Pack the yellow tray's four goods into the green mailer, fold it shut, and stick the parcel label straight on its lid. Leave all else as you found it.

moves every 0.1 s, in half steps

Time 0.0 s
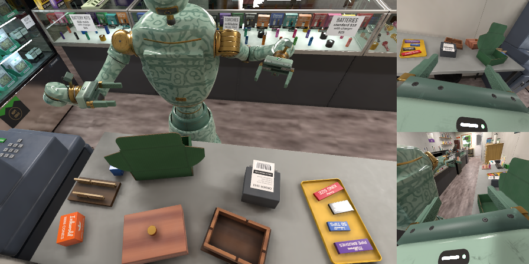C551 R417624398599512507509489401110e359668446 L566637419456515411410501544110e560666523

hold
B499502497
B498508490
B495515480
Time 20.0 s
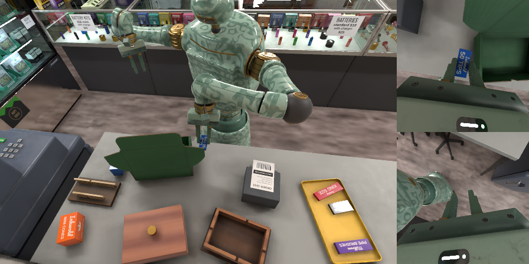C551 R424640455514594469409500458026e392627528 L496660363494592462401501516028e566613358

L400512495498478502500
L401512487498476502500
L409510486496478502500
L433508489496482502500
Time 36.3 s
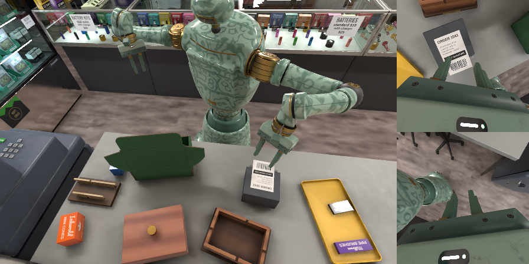C551 R424640455515594469409500458026e392627528 L550657339470592474434499575053e625631388

L593500454498526498500e522520534
L591498454498524500500e516512527
L591500454500524500500e511504517
L591506456500524498500e505500508
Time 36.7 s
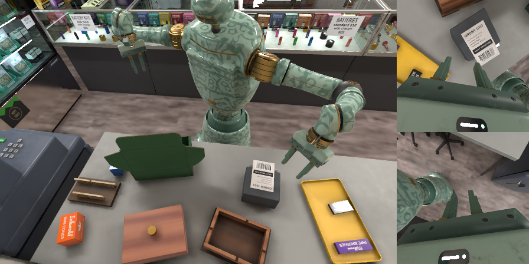C551 R424640455515594469409500458026e392627528 L569657330466592479447499585053e629634394

L589512456498524498500e502498500
L587518456498522498500
L587524458498522498500
L587532458498520500500
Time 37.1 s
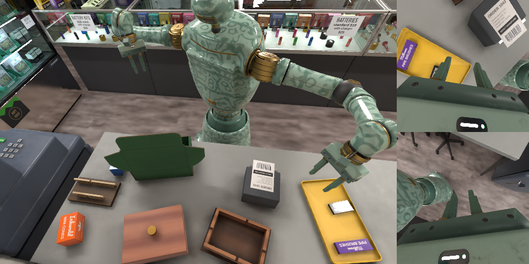C551 R424640455515594469409500458026e392627528 L591661320462592487465499594053e629633394

L583540458498518500500
L579544459498518498500
L573542463498516498500
L552532474500512498500
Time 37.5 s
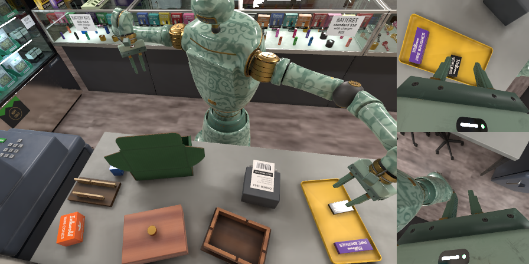C551 R424640455515594469409500458026e392627528 L609671312460591491478500598053e625630388

L533520482500506498500
L515508491498502498500
hold
hold
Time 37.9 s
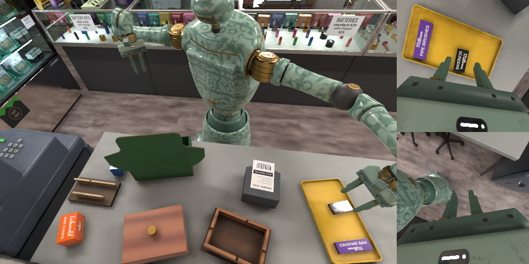C551 R424640455515594469409500458026e392627528 L613673310460591492481500598053e622629385

hold
L500500500
L500500500
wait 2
L500522500
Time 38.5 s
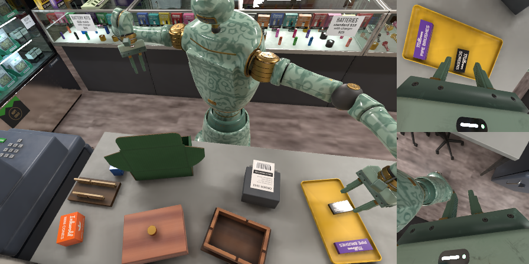C551 R424640455515594469409500458026e392627528 L613673310460591492481500598053e622629385

L500544500
L500546500
L502538500
L502530500
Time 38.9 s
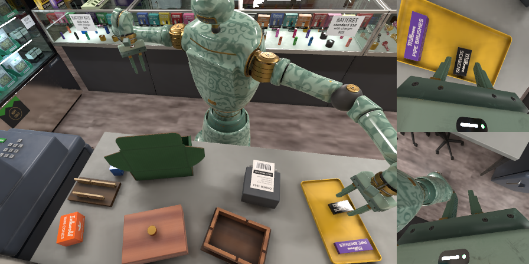C551 R424640455515594469409500458026e392627528 L613683309460591492481500598053e622630385

L502524500
L500514500
hold
L500498502
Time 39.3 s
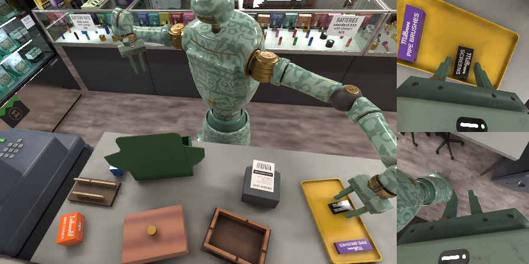C551 R424640455515594469409500458026e392627528 L613686309460591492481500598053e622630384

L500498502500500500497
L500498500500500500496
hold
L500500502500500500497
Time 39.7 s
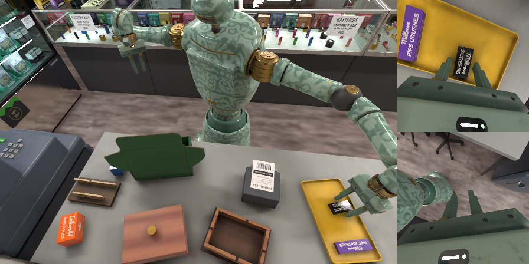C551 R424640455515594469409500458026e392627528 L613686309460591492481500598049e622630384

hold
L502498500500500502497
hold
L500500500500500500497
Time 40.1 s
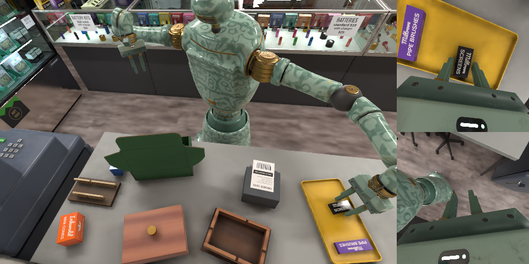C551 R424640455515594469409500458026e392627528 L613686309460591492481500598043e622630384

L500500502
L500498502500500500497
hold
L500500500500500500497
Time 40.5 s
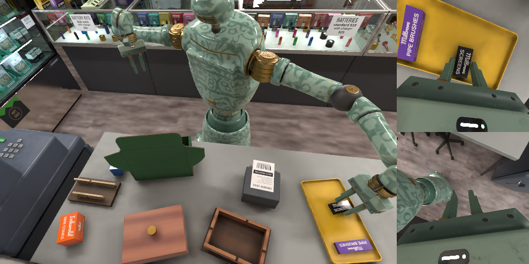C551 R424640455515594469409500458026e392627528 L613686310460591492481500598037e622630384

hold
L502500500500500500497
hold
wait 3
L500476500
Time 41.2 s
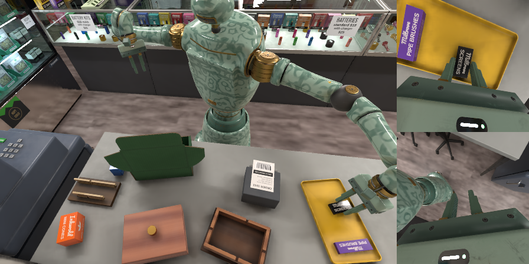C551 R424640455515594469409500458026e392627528 L613686309460591492481500598035e622630384

L496452502
L481434511500496500500e515500515
L463424519500492500500e520504523
L442428528500488500500e526508532
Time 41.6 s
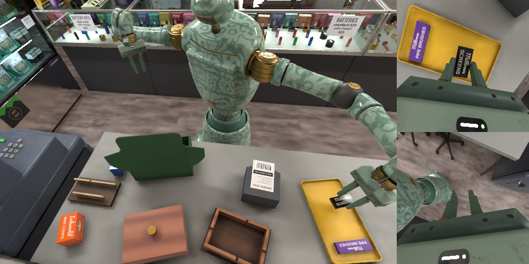C551 R424640455515594469409500458026e392627528 L611675311460591491479500598035e625630388

L423440537500486500500e524510532
L415450544502484500500e518512527
L411458546502482502500e515512521
L409466546502480502500e509512515
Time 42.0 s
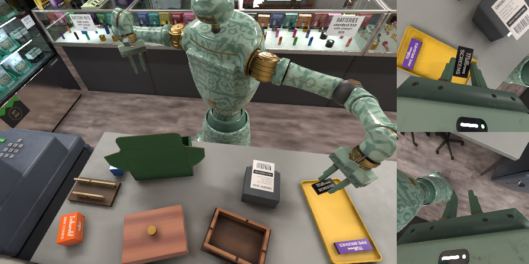C551 R424640455515594469409500458026e392627528 L592661320462592486466501594035e629633394

L407474548502480502500e506508506
L405484548502478502500e502506500
L403492547502478502500e498502494
L400496549502478502500e491500487
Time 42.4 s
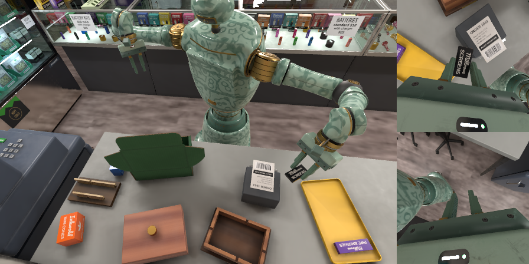C551 R424640455515594469409500458026e392627528 L574657328465591480452501588035e629634395

L402500551502478502500e485496479
Re500504498 L402502551502476502500e480492469
L402502551502476500500
L402500549502478500500
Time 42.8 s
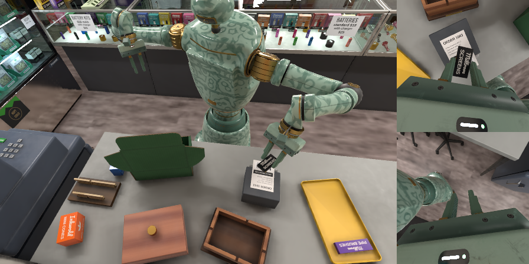C551 R424640455514594469409500458026e392628527 L549657339469591473435501576035e625632388

L402504551502478500500
L404502552502476500500
L406502552502474500500
L408502552502474500500
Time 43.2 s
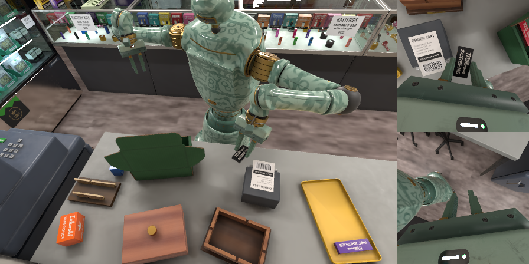C551 R424640455514594469409500458026e392628527 L528657350475591468422501563035e611623374

L410500554500474500500e400452439
L410500554500472500500e385448446
L410500548500470502500e377454455
L407504536500472502500
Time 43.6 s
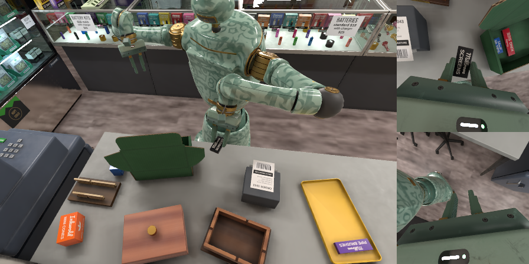C551 R424640455514594469409500458026e392628527 L507657361482591463411500545035e586613362

L404504521500474500500
L399504509500474500500
L398506499500474500500
L396508491500474500500
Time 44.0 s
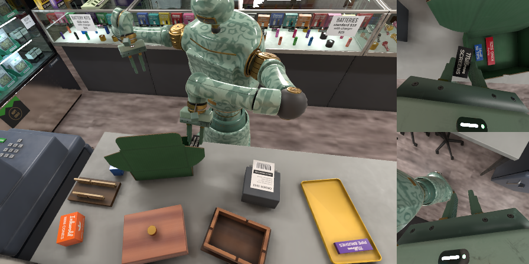C551 R424640455514594469409500458026e392628527 L485658363490591461403501526035e558609359

L395508487500474502500
L397506487500474502500
L397506485498474502500
L399506485498476502500
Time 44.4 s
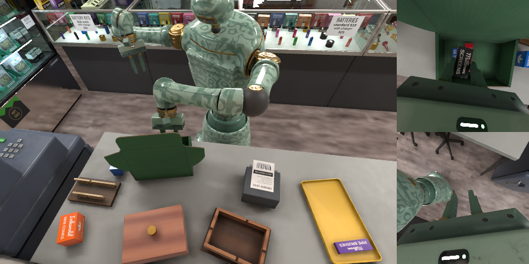C551 R424640455514594469409500458026e392628527 L462660360499591460400501505035e532609365

L405506485498478502500
L431504489498484502500
L459502491500490502500
L482498493
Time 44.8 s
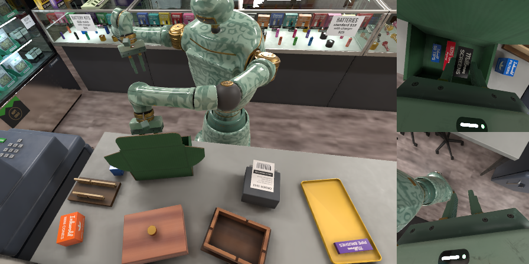C551 R424640455515594469409500458026e392628527 L446661358504591460400501492035e516611374

L496498496
hold
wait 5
L502498500
hold
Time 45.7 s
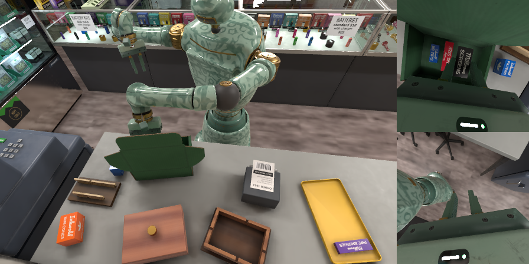C551 R424640455515594469409500458026e392628527 L445661357503591460400500492035e515612374

hold
L502526496
L505556490
L505580492
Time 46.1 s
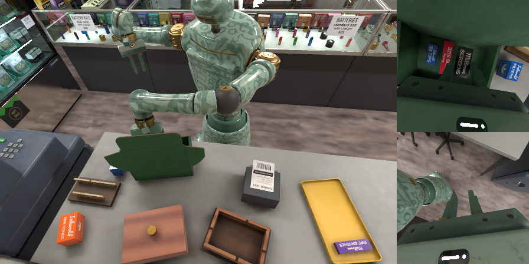C551 R424640455515594469409500458026e392628527 L446670356503591460400500492035e516615373

L502586498
L502574502
L502558504
L502536502
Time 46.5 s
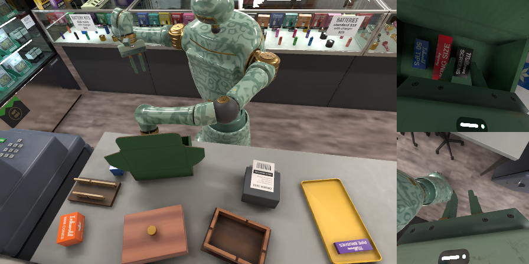C551 R424640455515594469409500458026e392628527 L446685356504591459400500492035e515625372

L500518500500500500510
L500510500
hold
hold
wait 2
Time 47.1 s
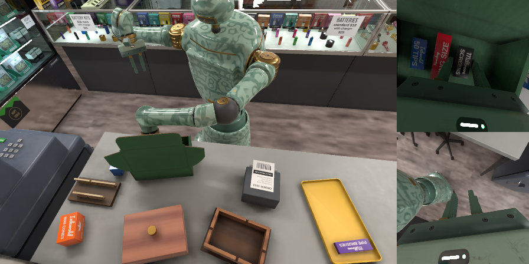C551 R424640455515594469409500458026e392628527 L446686356503591459400500492044e515627372

L500488502
L500468504
L499434508
L503412512
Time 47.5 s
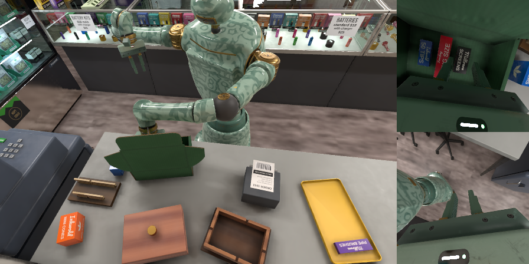C551 R424640455515594469409500458026e392628527 L446676357503591459400500492045e515622372

L511406513500502500500
L523414512500506500500
L547438511500514500500
L573462511500520500500
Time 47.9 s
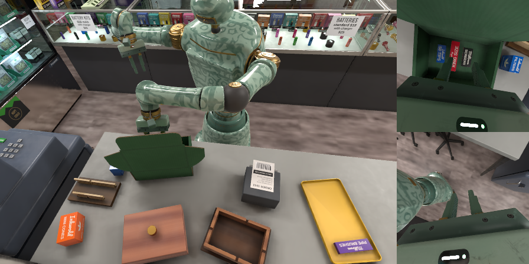C551 R424640455515594469409500458026e392628527 L451661360501591459400500497045e522610370

L594482510502526498500
L605490511502528498500
L605494511502528498500
L607494511502530498500
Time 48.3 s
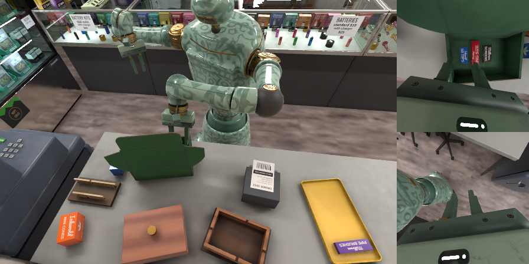C551 R424640455515594469409500458026e392628527 L476658362491591460402500521045e545607361

L606496507504528498500
L602496501504528500500
L597496491502526500500
L592496478502524498500
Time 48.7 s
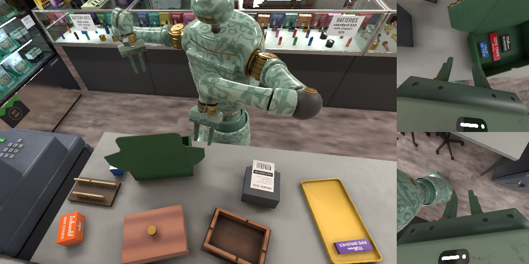C551 R424640455515594469409500458026e392628527 L497657362483592464409499541045e572610359

L585496462502522498500
L580498447500520498500
L575500435500518498500
L569500427502518500500
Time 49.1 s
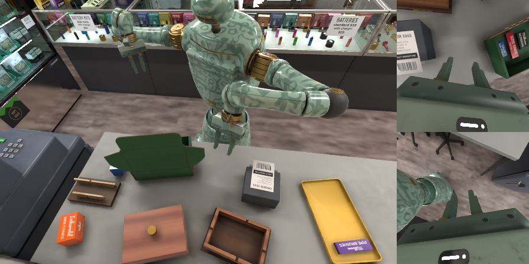C551 R424640455515594469409500458026e392628527 L515657349479592468416500554045e595616365

L566498420500516500500
L566498418500516500500
L564498420500514500500
L559498424498514500500
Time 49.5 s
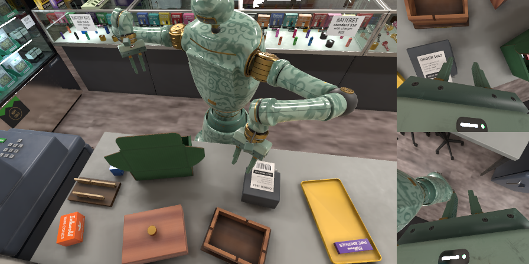C551 R424640455515594469409500458026e392628527 L530657332475593472423499564045e608622372

L544500445498510498500
L526500466498506498500
L511498485
hold
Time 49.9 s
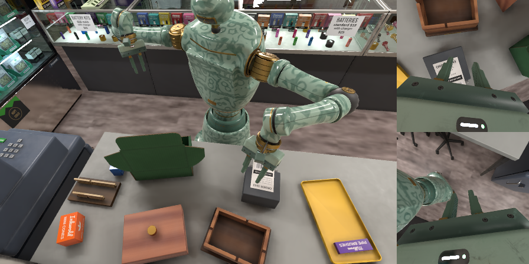C551 R424640455515594469409500458026e392628527 L535657325475593472426500567045e610624373

L500500502500500500500
L500500502
hold
B501509500
B503523500
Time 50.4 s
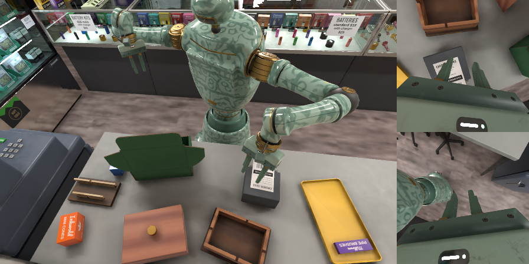C551 R424640455515594469409500458026e393628526 L535657325475593472426500567045e611624373

B506537499
B507546499
B507548499
B506543500
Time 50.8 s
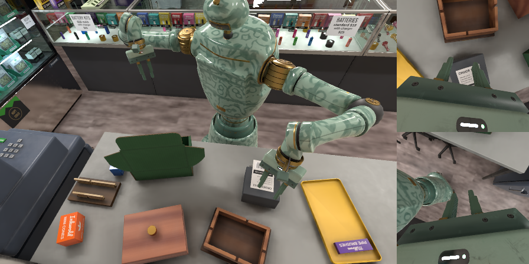C551 R437640440514594469409500458026e406628513 L548658310475593473426500568045e623624358

B505534500
B503518500
hold
hold
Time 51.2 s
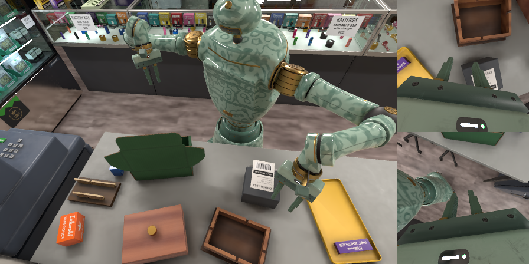C551 R444640433514594469409500458026e412628505 L554658303475593473426500568045e630624351

hold
hold
hold
hold
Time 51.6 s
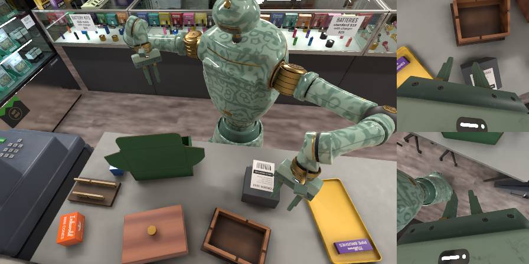C551 R443640433514594469409500458026e412628506 L554657303475593472426500568045e630624351

hold
hold
hold
L512502495500504500500
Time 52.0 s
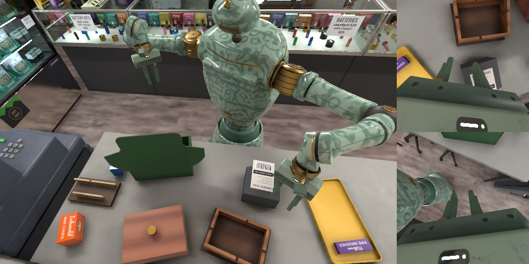C551 R443640433515594469409500458026e412628506 L554657303475593473427500568045e630624351

L529506488500510500500
L554514478500520500500
L572520469500528502500
L585522462500532502500
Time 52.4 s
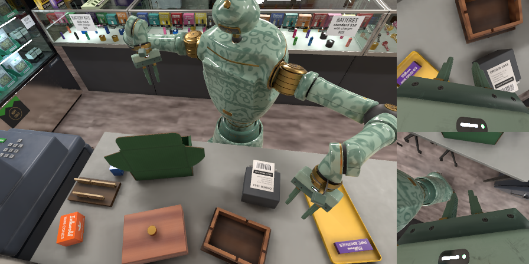C551 R443640433515594469409500458026e412628506 L565660299471593477437500577045e635627356

L591524458498534500500
L589524460498534500500
L591526460498534500500
L593526460498534500500
